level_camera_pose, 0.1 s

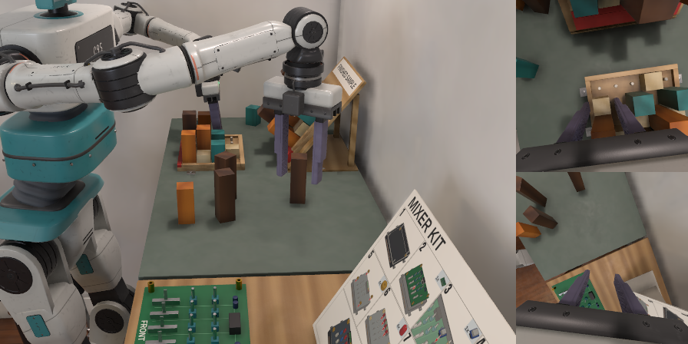R 77 446 972, 0 100 0, 87 0 -49, 58. L -117 634 1670, 13 99 1, 7 0 -100, 58. Camera 675, 0 42 91, 100 -1 0
R519611493500600500587500451058 L471658668513599501507500400058

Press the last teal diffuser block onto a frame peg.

L471654668
